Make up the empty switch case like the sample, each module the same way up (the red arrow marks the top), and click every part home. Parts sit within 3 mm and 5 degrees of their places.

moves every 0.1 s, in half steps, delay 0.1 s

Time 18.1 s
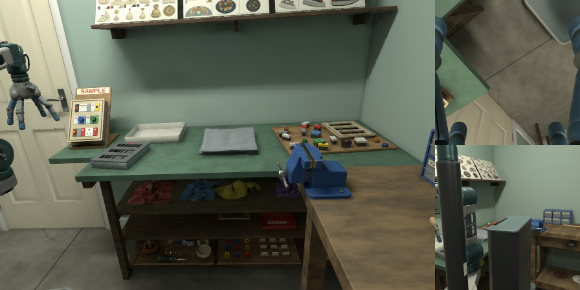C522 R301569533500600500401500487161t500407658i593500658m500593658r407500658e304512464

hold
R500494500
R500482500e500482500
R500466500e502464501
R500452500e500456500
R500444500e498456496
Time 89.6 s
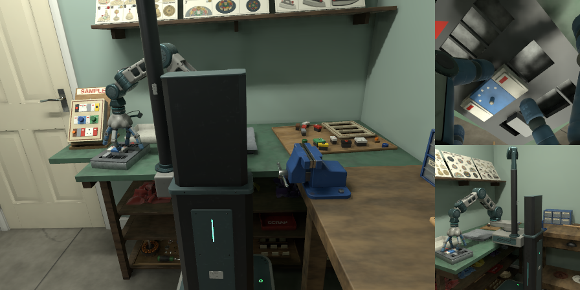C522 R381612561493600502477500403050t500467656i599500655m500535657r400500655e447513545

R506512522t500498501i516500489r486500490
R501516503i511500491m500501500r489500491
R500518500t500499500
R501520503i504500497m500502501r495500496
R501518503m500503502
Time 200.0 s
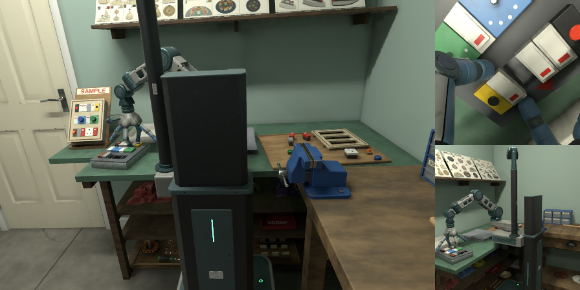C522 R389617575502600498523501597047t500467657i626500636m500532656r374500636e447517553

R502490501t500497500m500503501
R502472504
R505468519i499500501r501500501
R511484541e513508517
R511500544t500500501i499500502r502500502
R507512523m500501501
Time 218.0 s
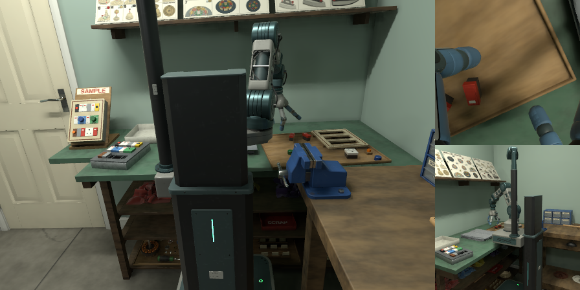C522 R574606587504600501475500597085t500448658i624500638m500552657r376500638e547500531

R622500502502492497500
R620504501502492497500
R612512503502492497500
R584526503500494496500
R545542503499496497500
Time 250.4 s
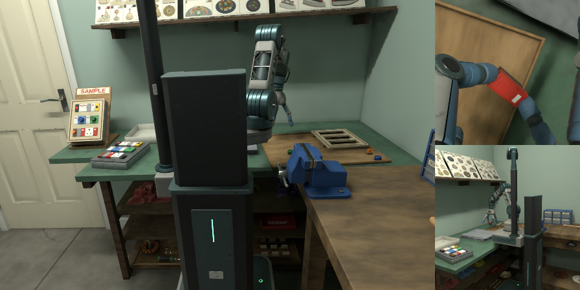C522 R560603597488599506541499591039t500473656i602500654m500530657r401500655e548501535

R373500516499496502500r502500501
R373500511499496502500
R372500504499496502500
R371500499500496500500
R371500494500494500500
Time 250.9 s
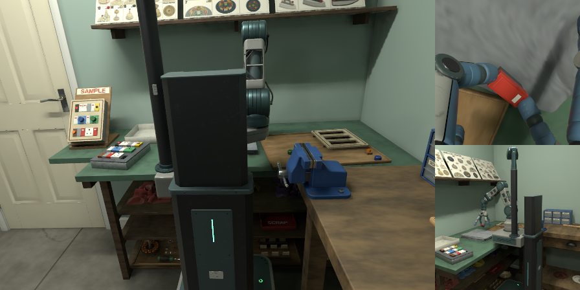C522 R528603599488599505538500592039t500473656i602500654m500530657r402500656e536498536

R372498490
R375498485499496502500
R375500480499496502500
R374500477499496502500e463500504
R375500473502496501500
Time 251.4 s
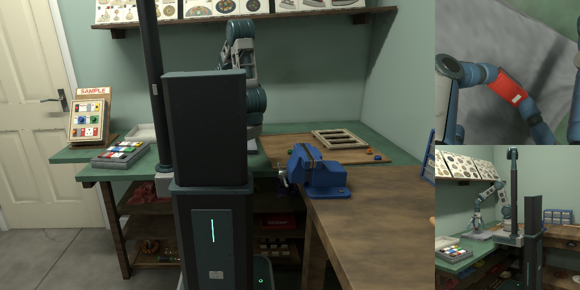C522 R493603595488599504535500594039t500473656i602500654m500530657r402500656e523496537

R378500468502496501500
R377500465499496502500
R377500461499496502500
R380498455500496500500m500465480
R382498452500494500500
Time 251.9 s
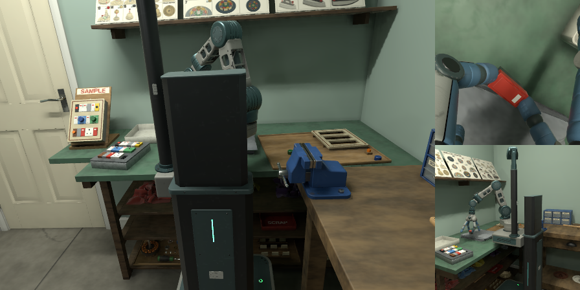C522 R456603584488599504532500595039t500473656i602500654m500530657r402500656e507496540

R383500450
R385500447501496503500
R385500442501496503500
R389500437499496502500
R391500434500496500500
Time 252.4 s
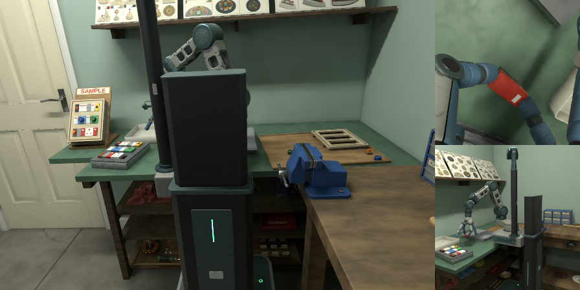C522 R425603568488599504528500596039t500473656i602500654m500530657r402500656e488498542

R394500428500496500500
R396498425499496502500
R398498424501496503500
R403500425501496503500
R410504429500496500500e430524480
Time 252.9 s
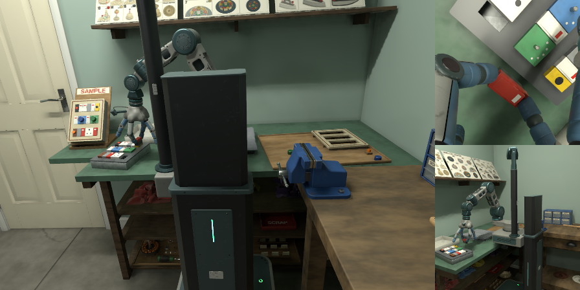C522 R397603548487599503525500597039t500473656i602500654m500530657r403500656e467502538

R435518448500496500500e444524486
R463530469e461518491
R485524486e480510498
R497512498e495504501
Re501500498
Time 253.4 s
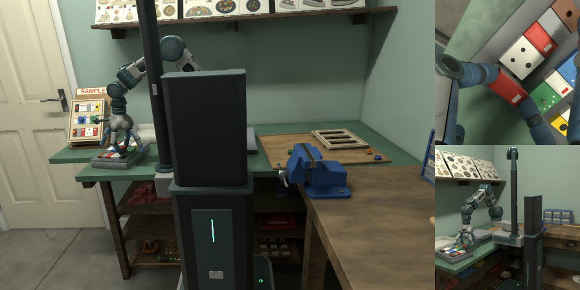C522 R387608540488599503523500597039t500473656i602500654m500530657r403500656e457506535

R502500501
hold
hold
R502500497502500501500
R501502494504500500500m500464479
R500508496
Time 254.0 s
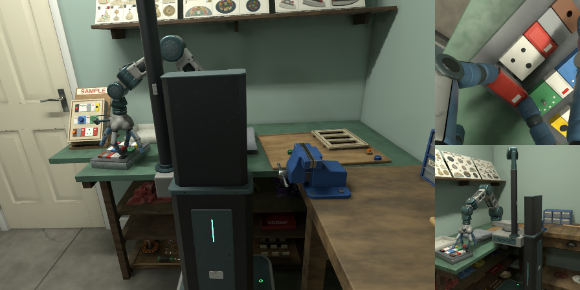C522 R387608539487599504523499597039t500473656i602500654m500530657r403500656e457506535

R500516500
R499518502
R500516500
R501516498
R500518500
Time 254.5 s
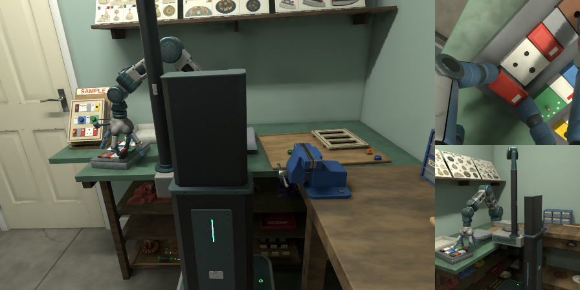C522 R387613539487599505523498597039t500473656i602500654m500530657r403500656e455508534

R500522500
R500524500
R500514500
hold
Rm500463477
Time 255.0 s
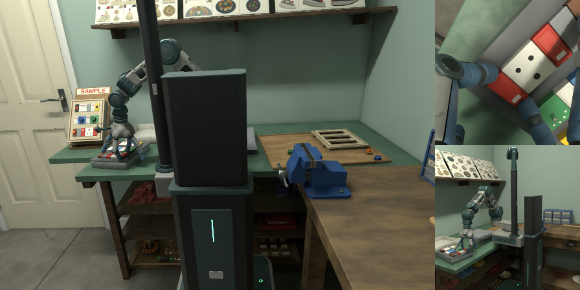C522 R387616539487599505523498597038t500473656i602500654m500530657r403500656e453509535

hold
R500504500t500516493m500470484
Rt500506498m500489496
Rt500499500m500501500
Rt500497500m500503500
Rt500495500m500504500
hold
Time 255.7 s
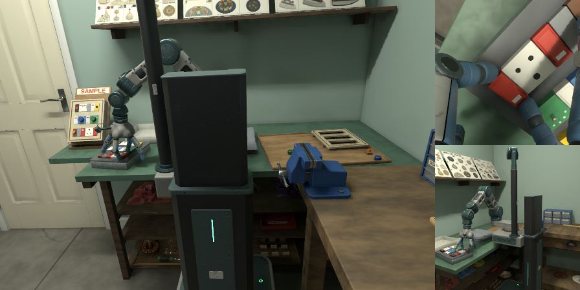C522 R387616539487599505523498597042t500472656i602500654m500533657r403500656e453509535

Rt500496501
Rt500496501m500503500
R501500498t500496501
R501484498t500495501
R501468491m500500501
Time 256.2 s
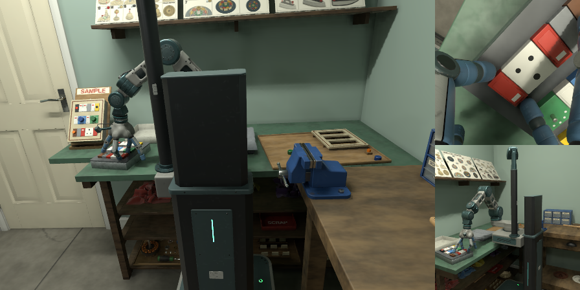C522 R387616539487599505523498597049t500469656i602500654m500536657r403500656e453509535

R494472471t500498501i509500494r489500494
R489490456i513500492r482500490
R491508467i514500491r482500489
R497514489t500499500i512500491r486500490
R502518501i508500493r491500493
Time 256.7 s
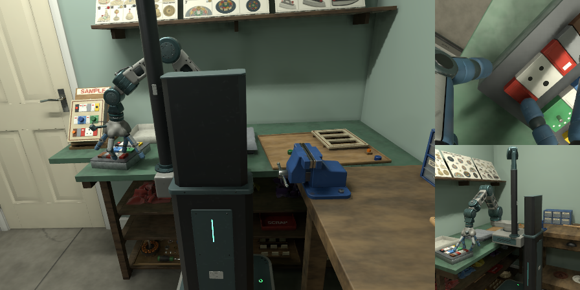C522 R385613532487599505523498597053t500464657i613500647m500536658r387500647e454507532

R500522500i506500495m500501500r494500495
R501522498498500499500i504500496r496500496
Rm500503502
Rm500503503
Rm500504503
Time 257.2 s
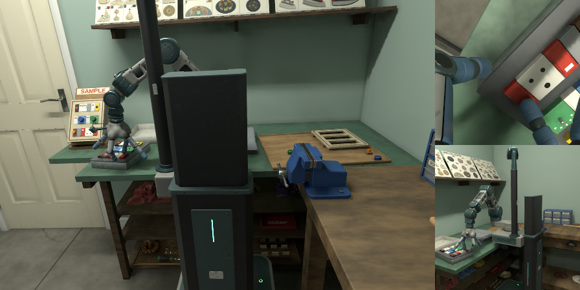C522 R385614533487599507524496597052t500464657i623500639m500534655r377500639e452508531

R501514498t500499500i501500499m500505503r499500499
R503498499m500506504
R507480504i501500499r499500499
R531468530496506500500m500505503
R556464554497510501500m500499500
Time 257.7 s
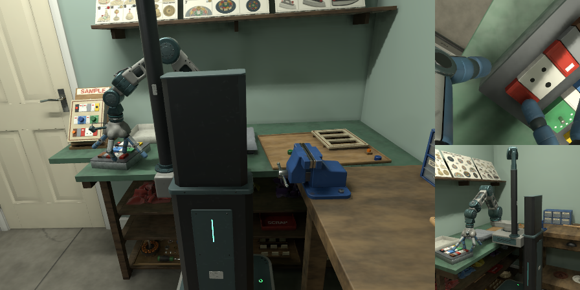C522 R386612533488599506523497597058t500463657i623500639m500539658r377500639e454507531

R578478573498512499500
R589492582498514499500m500497498
R593500587498516499500
R596500586499516497500
R598500583499516497500
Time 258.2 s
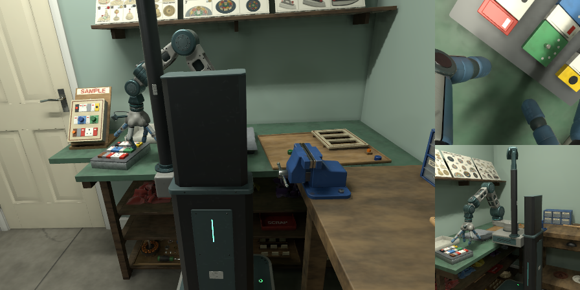C522 R406607552488599506535498594056t500463657i624500638m500538658r376500638e472501538

R600500579499516497500
R603500574499516497500
R606500569499514497500
R609500564499514497500
R612500561499516497500
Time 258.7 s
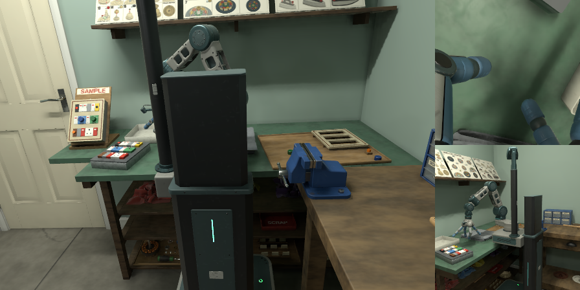C522 R437607575491599507549499587056t500463657i624500638m500537657r376500638e494497543

R614500555499516497500
R616500552498516499500e562500497
R618500548498516499500e561502494
R621500543499514497500
R619500537499514497500
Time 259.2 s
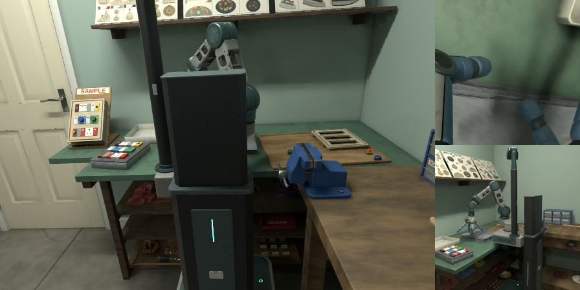C522 R465607588492600506560499580056t500463657i624500638m500537657r376500638e507497542

R621500534499516497500
R624500529499516497500
R625500524499516497500
R625500520498516499500
R626500514498516499500
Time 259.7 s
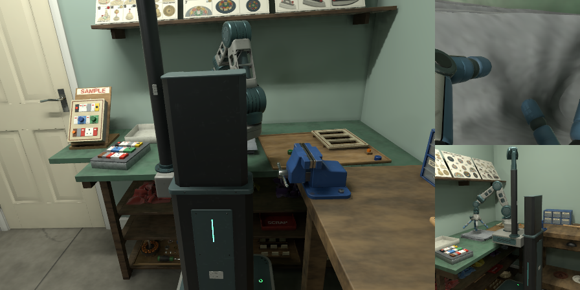C522 R499607597495600506571499571056t500463657i624500638m500537657r376500638e521497540

R627500509499516497500
R625500504499516497500
R626500499498514499500e552510491
R628500496498514499500
R627500489499516497500
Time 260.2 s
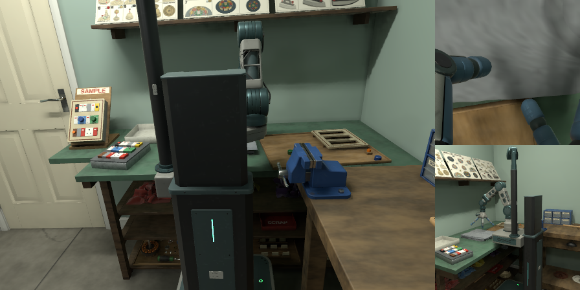C522 R537607599496600505581500559056t500463657i624500638m500537657r376500638e537499538

R625500485499516497500
R624500478498516499500
R624500471498516499500
R622502465499516497500
R620500461499514497500
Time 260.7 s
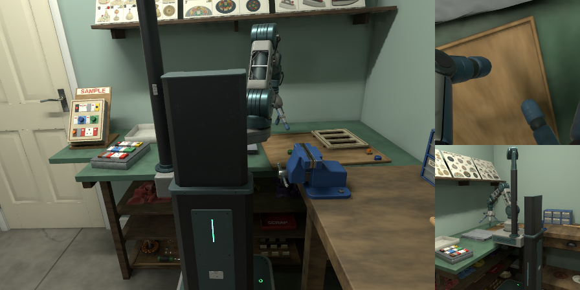C522 R568607594497600504588500548056t500463657i624500638m500537657r376500638e548501536

R621500460498514499500e555520481
R619500456498516499500
R615500449498516499500
R613500446499516497500
R611500437499516497500
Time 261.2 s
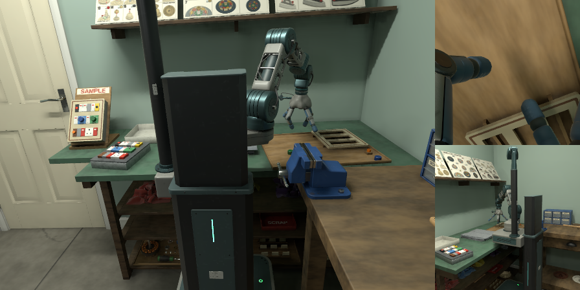C522 R604607581498600503594501534056t500463657i624500638m500537657r376500638e565507531

R606500430498516499500
R602500425498514499500
R600500424498514499500
R600500420498516499500
R599500419498516499500
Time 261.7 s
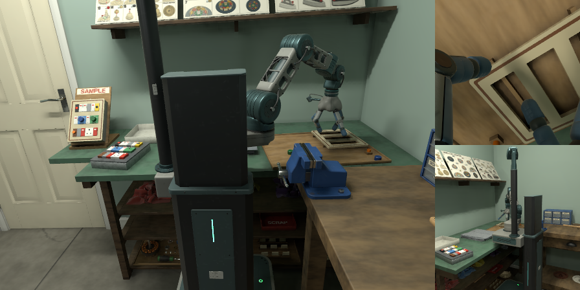C522 R630607564499600502598501522056t500463657i624500638m500537657r376500638e576513525

R599500421499516497500
R598502423499516497500e556554468
R593510425498514499500e557568471
R584520431498512499500e553576477
R555538458498508499500
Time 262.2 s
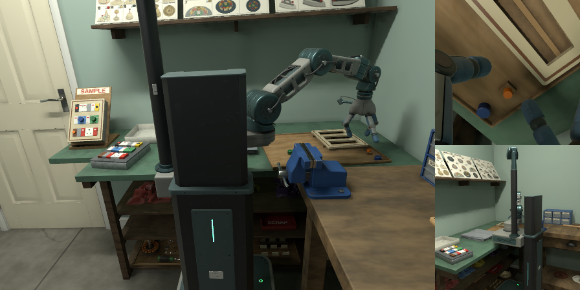C522 R657608542499600501600501507056t500463657i624500638m500537657r376500638e591526517

R523550484499506497500
R505536499499502497500
R502516501
hold
hold
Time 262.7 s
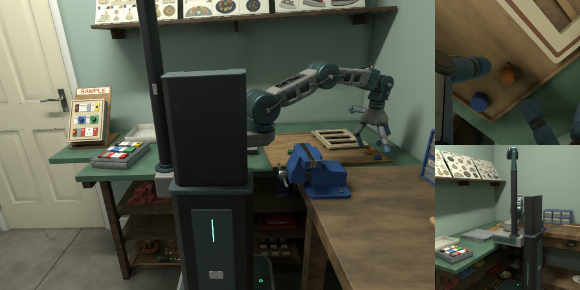C522 R664617536499600500600501503056t500463657i624500638m500537657r376500638e597537515

hold
hold
R500518500t500505500m500495500
R498534499498500499500t500511500m500488500
R498532499t500511500
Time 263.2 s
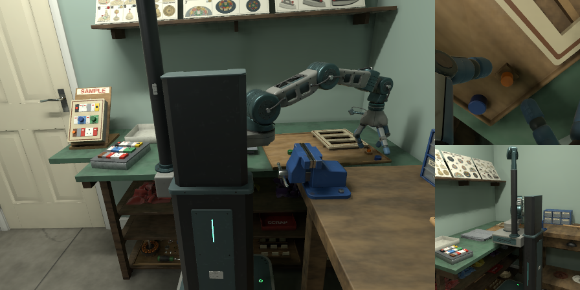C522 R664620536500600500600500503047t500468657i624500638m500533657r376500638e597538516

R500518500t500511500m500488500
R500506500t500511500m500488500
Rt500512500m500488500
R500500500t500503499m500495498
Rt500511494i498500502m500482491r502500502
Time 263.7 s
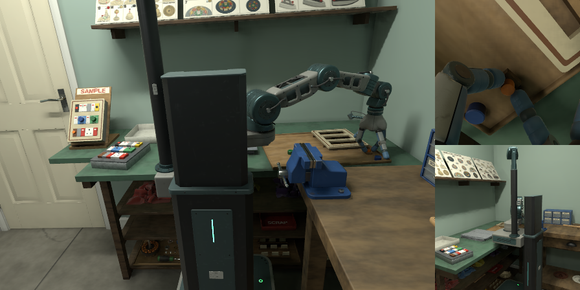C522 R664623536500600499600500503015t500484657i624500638m500517658r376500638e597539516

Rt500506497i499500500m500490495r501500500
Rt500516492i497500503m500479488r503500503
R500498500t500524486i494500505m500467477r506500505
R500494500t500525485i493500506m500464474r507500506
R500490500t500523485i493500505r507500505
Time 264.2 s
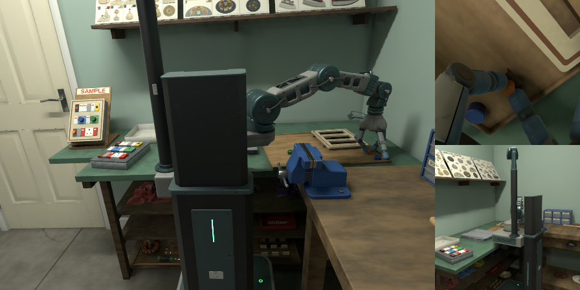C522 R664623536500600499600500503009t500486656i619500642m500515656r381500642e597539516

R500484500i493500505r507500505
R500480500i493500505m500464473r507500505
R500474500i493500505r507500505
R500468500i493500505r507500505
R497456501i494500504r506500504
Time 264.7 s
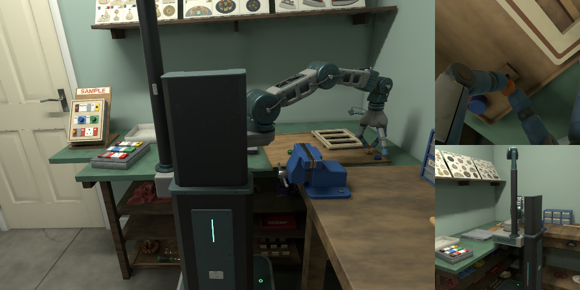C522 R664617536500600499600500503009t500487656i609500650m500514656r391500650e597537516

R490446506
R463448524500496500500i499500500r501500500
R432458548500490500500
R410476563500486500500i499500500r501500500e444428513
R400492569499486502500i496500502r504500502e443440515
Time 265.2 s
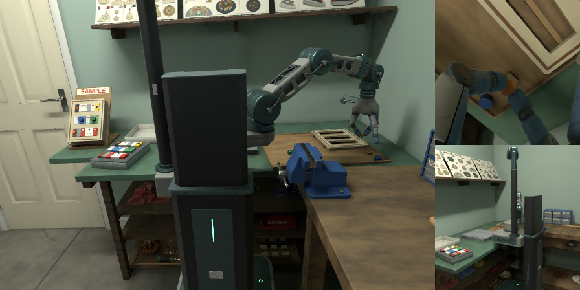C522 R654605543501600500600499508009t500487656i605500653m500514656r395500652e590524517

R397500569501486503500i495500502r505500503
R398500572501486503500
R395500573499486502500i496500502r503500501
R396498571499486502500
R395498568501486503500
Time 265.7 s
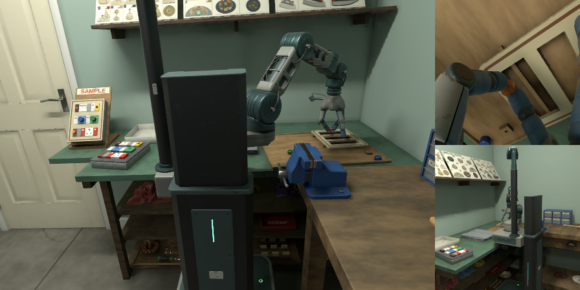C522 R626605562501600499598499521009t500487656i599500655m500514656r401500655e574510523

R394500566502486501500r502500501
R392500562500484500500
R389500558499484502500e450484517
R386500552499486502500e451486513
R384500543499486502500
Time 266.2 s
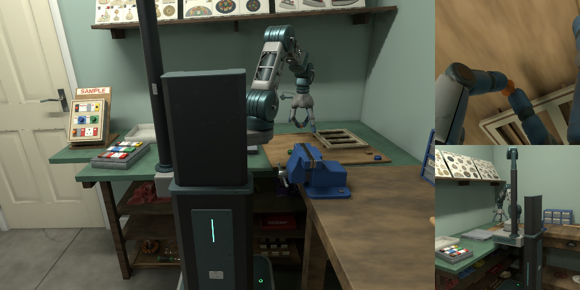C522 R596605579501600500594499534009t500487656i598500656m500514656r403500656e559503530

R380500539501486503500
R379500536502486501500
R380498531500486500500
R380498531499486502500
R378500526499484502500
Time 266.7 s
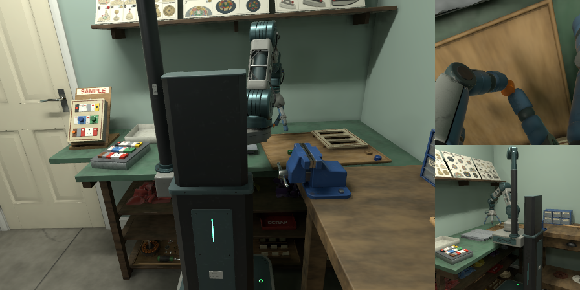C522 R560605590501600500588499547009t500487656i598500656m500514656r403500656e542498533

R378500522499484502500
R376500518499486502500
R375500515499486502500e460496509
R377500509500486500500
R377500504500486500500
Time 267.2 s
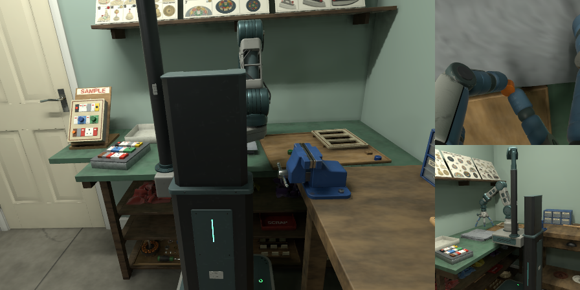C522 R526605594501600500581499559009t500487656i598500656m500514656r403500656e530497537

R373500502501486503500
R374500501501484503500
R376500497499484502500
R375500496500486500500
R375500492500486500500
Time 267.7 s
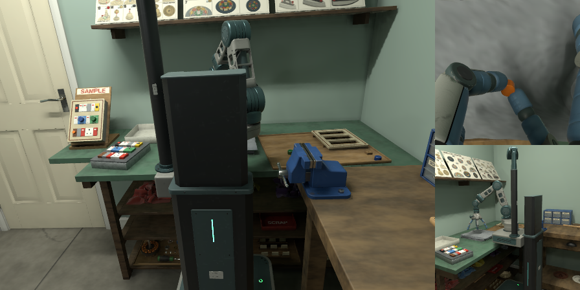C522 R492605594501600500572500570009t500487656i598500656m500514656r403500656e516496542

R375500487499486502500
R376500486499486502500
R377500484502486501500
R378500479502484501500e437514516
R377498477499484502500e437518516
